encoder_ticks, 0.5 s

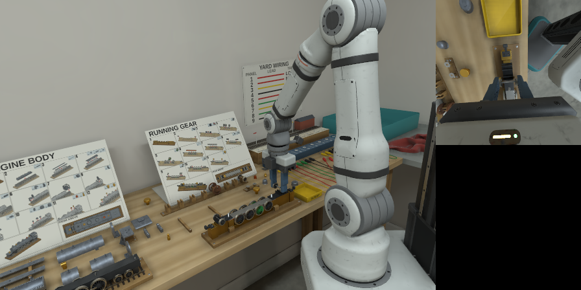R joints 61 2 139 0 39 81, 212 -272 945, 0 0 -100, -63 78 1, 37. Torso joints 466. Base. Camera 289 590 1403, 13 -94 -33, -99 -11 -9
2739,2071,3633,2046,2491,2966,37,466,0,0,2048

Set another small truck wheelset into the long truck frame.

2737,2100,3646,2046,2449,2968,27,466,0,0,2048
